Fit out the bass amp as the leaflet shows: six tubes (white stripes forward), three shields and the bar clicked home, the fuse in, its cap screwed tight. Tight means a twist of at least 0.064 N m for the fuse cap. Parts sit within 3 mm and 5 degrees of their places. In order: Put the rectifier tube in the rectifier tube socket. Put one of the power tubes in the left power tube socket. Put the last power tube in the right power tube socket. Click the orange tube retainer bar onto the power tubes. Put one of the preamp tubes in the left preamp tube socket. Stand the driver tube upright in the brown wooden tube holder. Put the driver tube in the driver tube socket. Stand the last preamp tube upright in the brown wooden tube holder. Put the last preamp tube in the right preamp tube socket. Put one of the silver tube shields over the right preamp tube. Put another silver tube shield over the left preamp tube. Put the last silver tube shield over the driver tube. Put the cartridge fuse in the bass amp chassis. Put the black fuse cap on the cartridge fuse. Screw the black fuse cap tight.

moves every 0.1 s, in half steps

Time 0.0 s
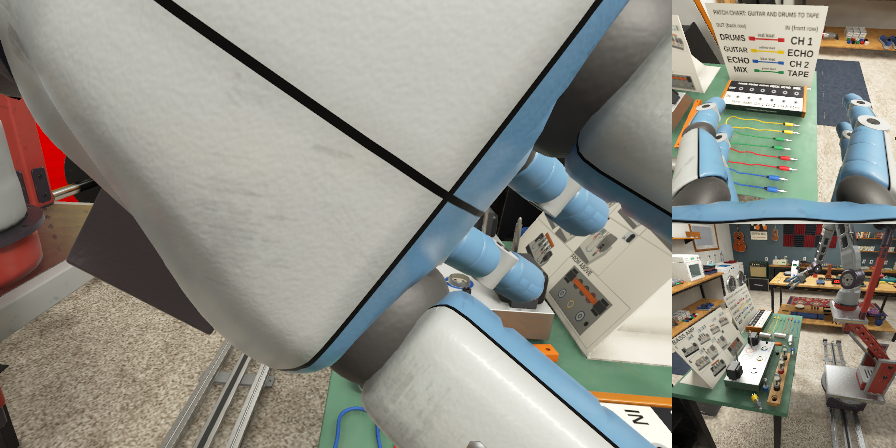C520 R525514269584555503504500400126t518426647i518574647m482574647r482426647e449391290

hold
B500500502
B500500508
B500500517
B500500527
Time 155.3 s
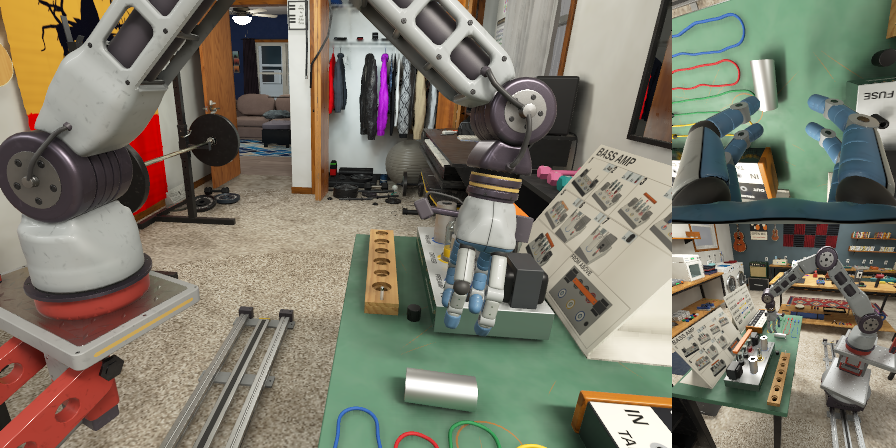C520 R544570361484598486521517596052t518466647i518535647m482535647r482466647e478455380

R490552446506496523500
R491540469502498512500
R494522489
R499508496499500503500
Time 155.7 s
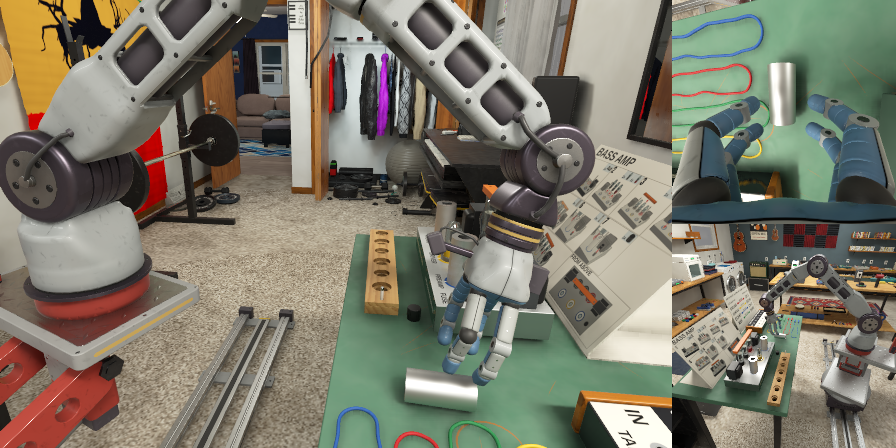C520 R542579353473596489517516597052t518466647i518535647m482535647r482466647e484463375

hold
hold
hold
R499516496
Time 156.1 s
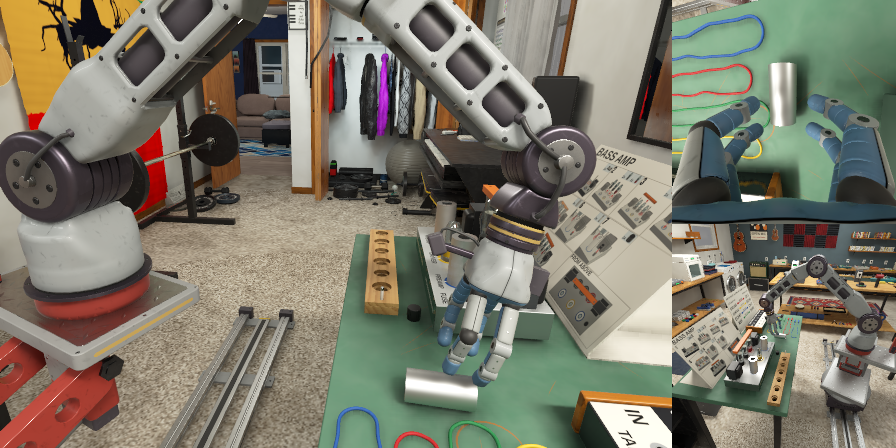C520 R542579353472595489517517597052t518466647i518535647m482535647r482466647e485463375

R497530492497502499500
R495542491
R496540493
R494536494
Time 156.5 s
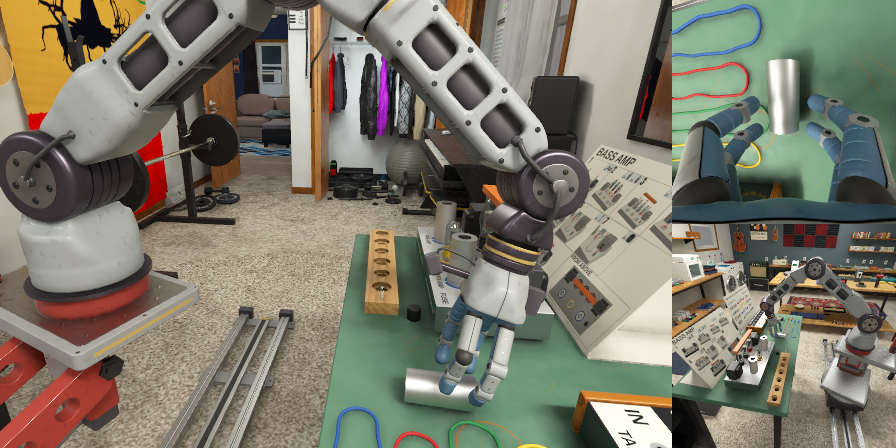C520 R542586352472595488518518597052t518466647i518535647m482535647r482466647e487466374

R494530496
R497518497
hold
hold
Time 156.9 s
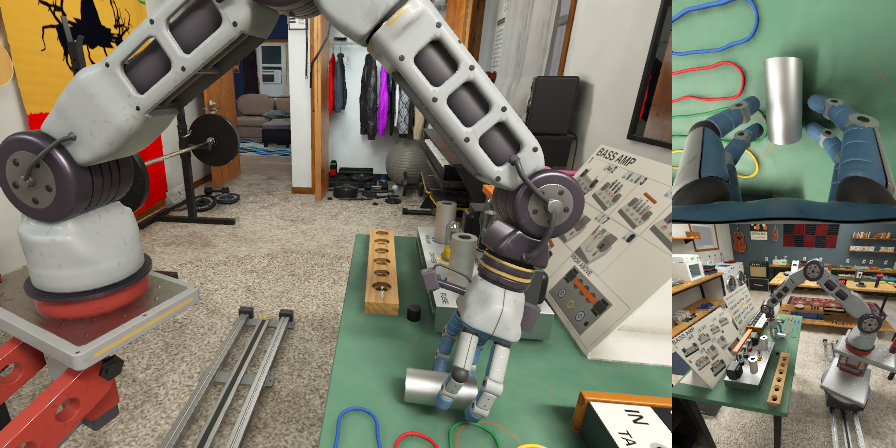C520 R541590351472595488518518597052t518466647i518535647m482535647r482466647e488468373

Rt500502500i500498500m500498500r500502500
Rt500505500i500495500m500495500r500505500
Rt500505500i500495500r500505500
Rt500505500i500494500m500495500r500505500
Rt500506500i500494500m500495500r500506500
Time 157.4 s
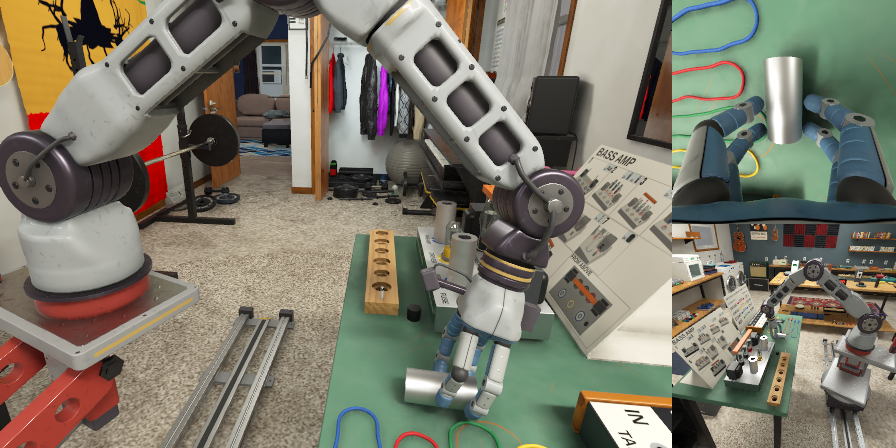C520 R541590351473595488518518597042t518471647i518530647m482530647r482471647e488468373

Rt500506500i500494500m500495500r500506500
Rt500501500i500499500m500495500r500506500
Rt500506498i500491497m500492498r500508498
Rt500516494i500476491m500478492r500521492
Rt500525490i500465485m500466485r500533485
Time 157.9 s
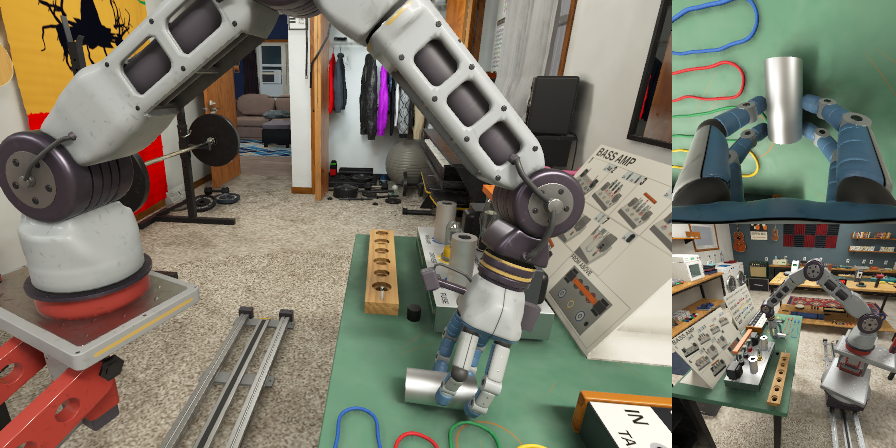C520 R541590351473595488518518597035t518475646i518526646m482527646r482475647e488468373

R500498500t500526489i500463483m500464484r500535483
R500488500t500525490i500464484
R500478500r500533485
R500474500t500524490
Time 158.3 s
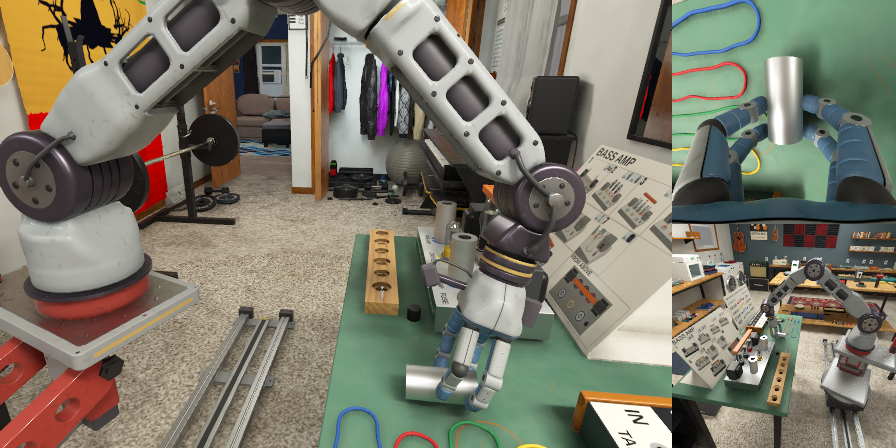C520 R541587351473595488518518597034t518476646i518526646m482526646r482476646e487467373

R500478500
R500486500
hold
hold
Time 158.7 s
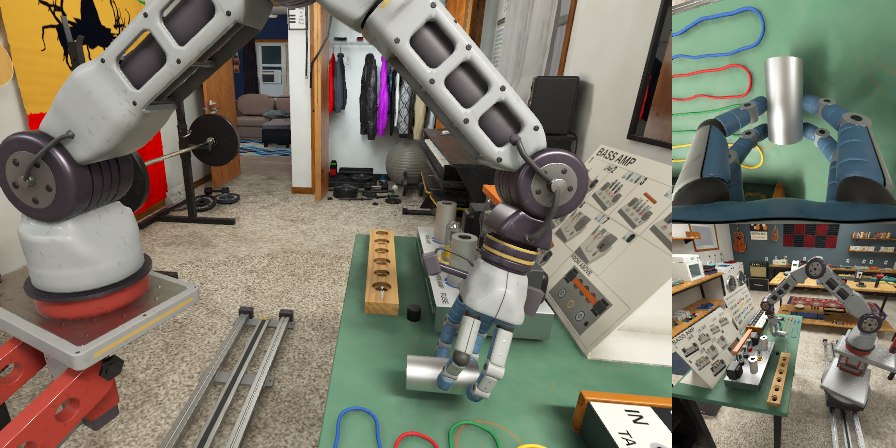C520 R541584351473595488518518597034t518476646i518526646m482526646r482476646e486465373

hold
hold
R498488520499500492500
R499476540496502482500
R499458564490504472500
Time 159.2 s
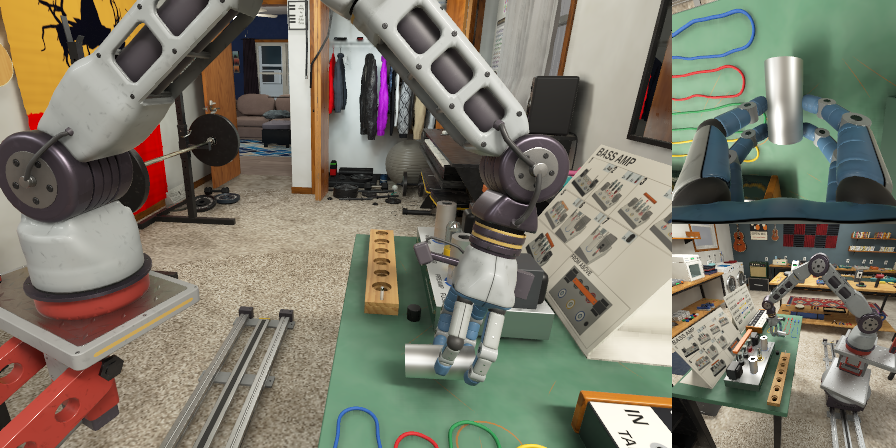C520 R541581356480597486520518596034t518476646i518526646m482526646r482476646e483461376

R503452575488504466500
R505438587487504462500
R507436588487504462500
R507430588487504462500
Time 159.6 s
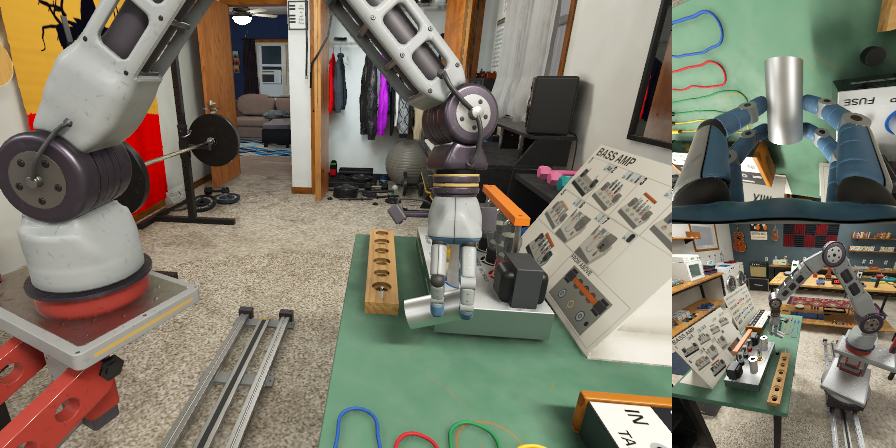C520 R543569373505597477528521594034t518476646i518526646m482526646r482476646e470447388

R510430585487504462500
R512430585487504462500
R514432584487502462500
R515434581486502460500
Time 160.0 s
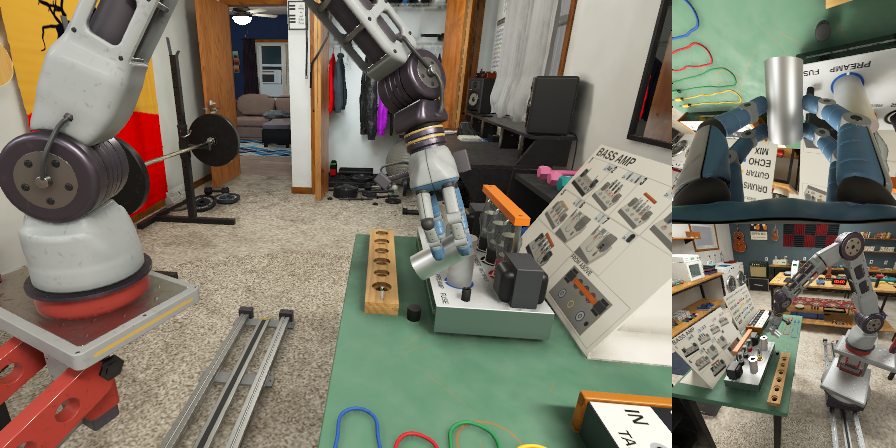C520 R546555390530590468536521591034t518476646i518526646m482526646r482476646e457439398

R517436581486502460500
R517442579486502460500
R516448577488502460500
R517456574488502460500
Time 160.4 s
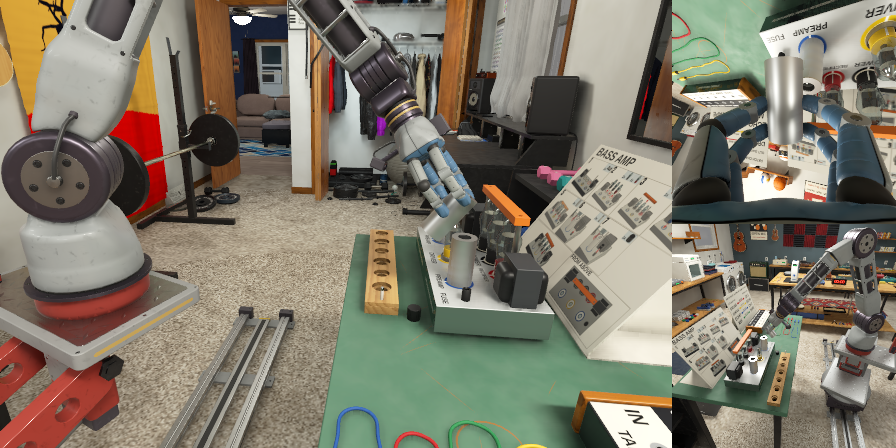C520 R550543406552575460543518589034t518476646i518526646m482526646r482476646e449435406

R519462574491502461500
R518472572491502461500
R517480568492502458500
R516494564492502458500
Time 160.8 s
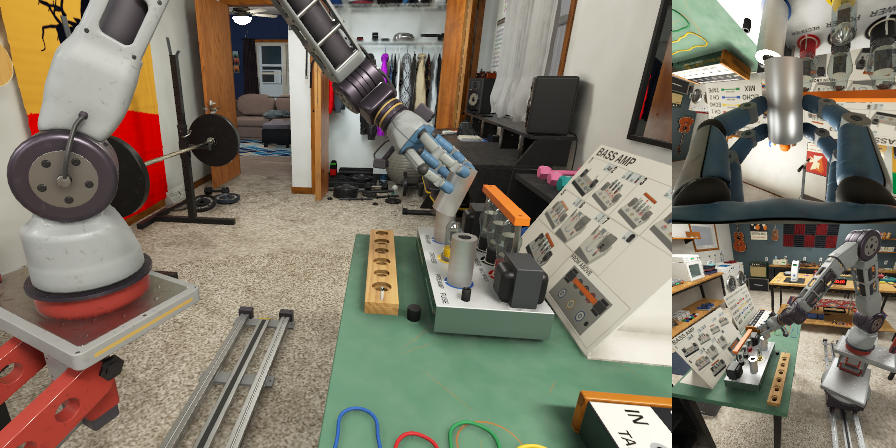C520 R554537420570556455548511587034t518476646i518526646m482526646r482476646e449437414

R514506561492502458500
R514520554495502460500
R512528549495502461500
R508534535498500471500
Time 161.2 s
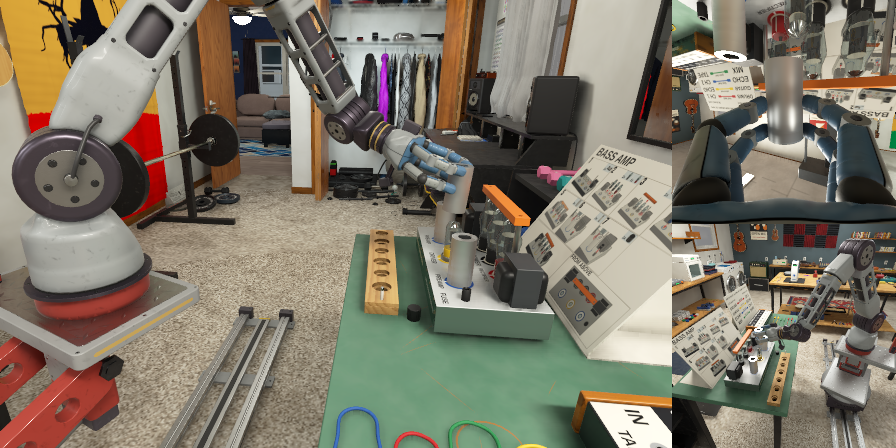C520 R556540431581533451551501586034t518476646i518526646m482526646r482476646e456445426

R503532522498500482500
R502520506499500492500
hold
hold
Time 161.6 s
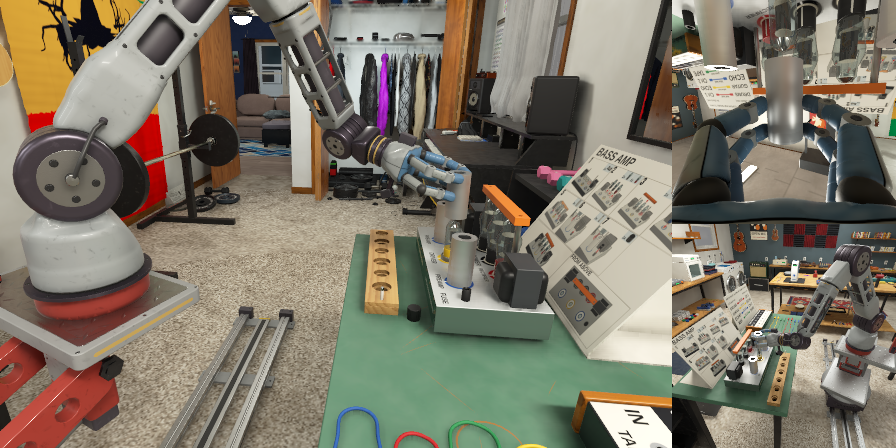C520 R557544432583529451551498586034t518476646i518526646m482526646r482476646e460449430

hold
R500500500
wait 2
R501524502
R501546504
R501566504499502503500
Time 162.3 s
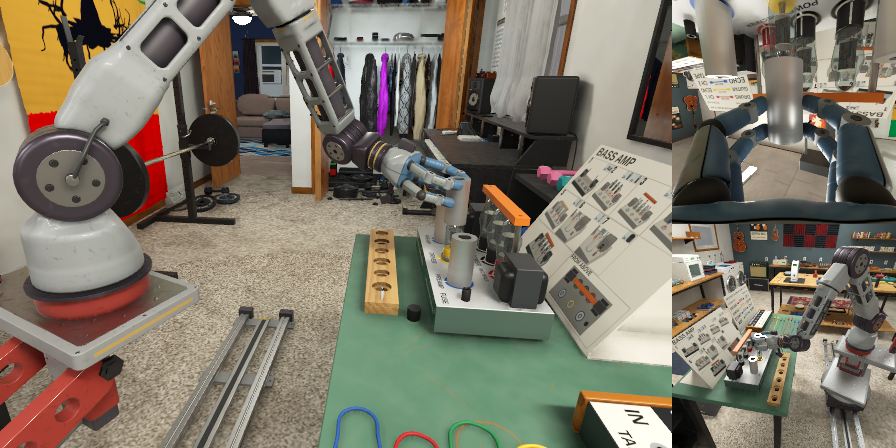C520 R557548433582529451551498586034t518476646i518526646m482526646r482476646e462452432

R501568502
R500568500500500500500
R500560500
R500544500
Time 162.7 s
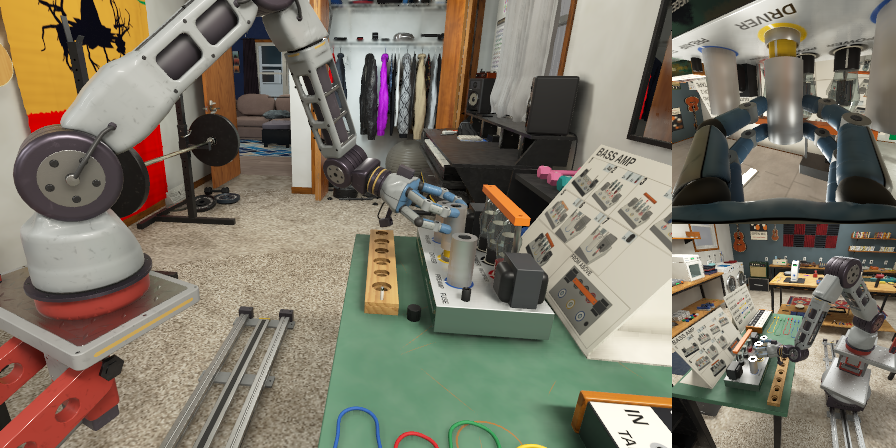C520 R557561433582529451552499586034t518476646i518526646m482526646r482476646e469460437

R500528500
R498512501
hold
R500500500
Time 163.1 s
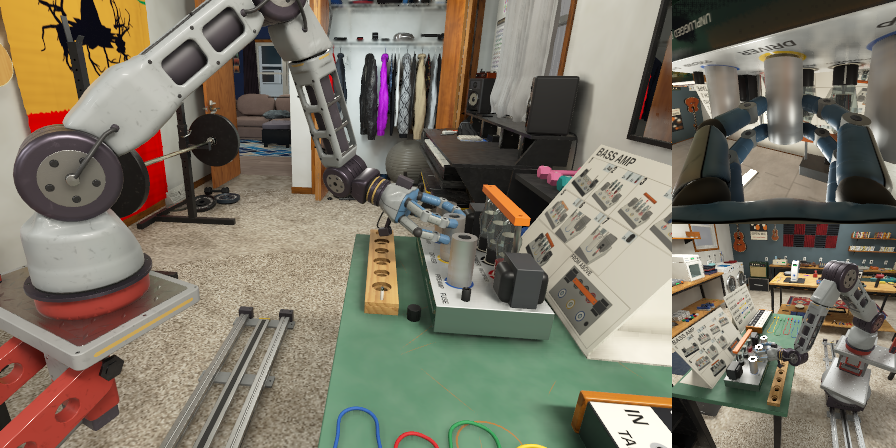C520 R557565433582529451552499586034t518476646i518526646m482526646r482476646e471463438

Rm500464483r500532486
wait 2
R500504500
R500508500
R502512499
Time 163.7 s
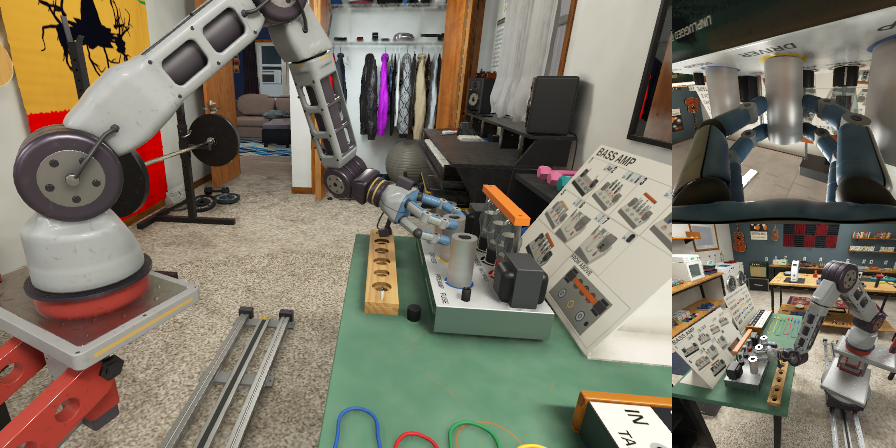C520 R557566433582529451552499586034t518476646i518526646m482526646r482476646e471463438

R502512499
R502514499
R502518499
hold
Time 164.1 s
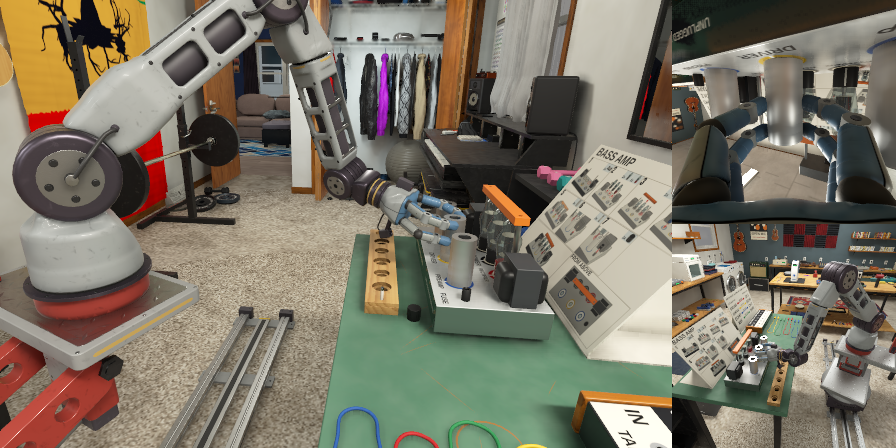C520 R557566433582529451552499586034t518476646i518526646m482526646r482476646e472464439

Rm500465485r500534485
hold
R502514499
R502510499
R500504500
R500502500
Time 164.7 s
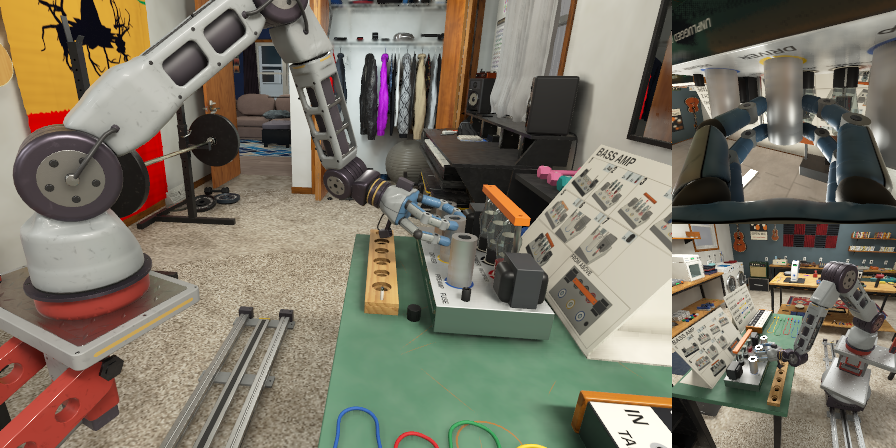C520 R557566433582529451552499586034t518476646i518526646m482526646r482476646e471464439

R500500500t501519493i500472489m500473490r500526490
Rt500506499i500490498m500490498r500509498
Rt499500500i500500501m500500501r500501500
Rt499499500i500501500m500501500r500500499
Rr500500499
Rt500500499i500500499m500500499
Rt500498499i500502499m500502499r500499500
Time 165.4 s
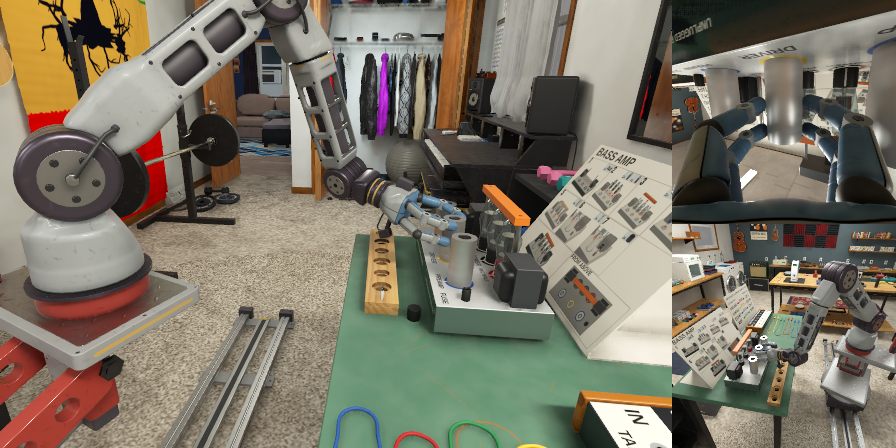C520 R557566433582529451552499586039t518473646i518528646m482528646r482473646e471464439

Rt501494500i500506500m500506500r500494501
Rt501493501m500506500r500493501
Rt501495501m500503501
Rt500498500i500501500r500498500
hold
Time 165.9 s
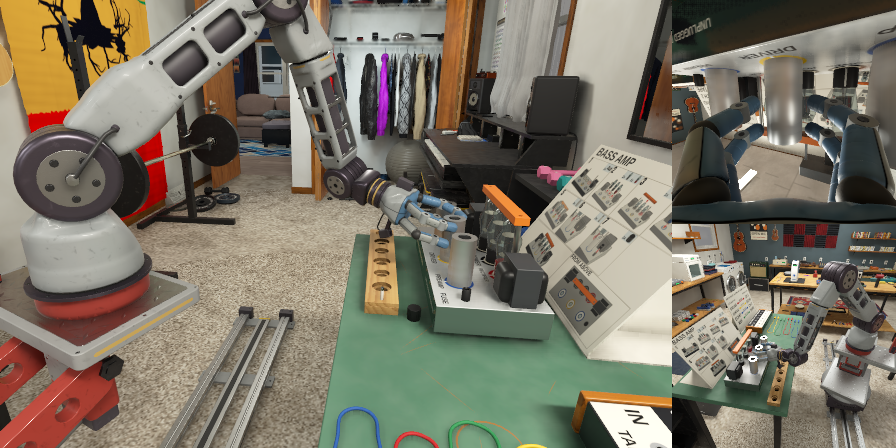C520 R557566433582529451552499586051t518466646i518534646m482533647r482467647e471464439

hold
R487482506
R473464514t500501500i500498500m500498500r500502500
R459456516507504502500t500505501i500495500m500495500r500505500
R452468508512510504500t500508501i500492500m500491500r500508500
